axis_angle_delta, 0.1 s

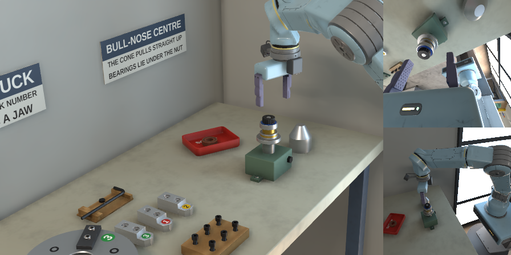R 551 -82 182, 0 0 -100, -33 -94 0, 72. Camera -92 1119 680, 56 -73 -39, -80 -59 -5

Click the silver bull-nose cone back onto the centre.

position: 0.8 -5.0 -1.3; rotation: 0.02 -0.01 1.00 25.6
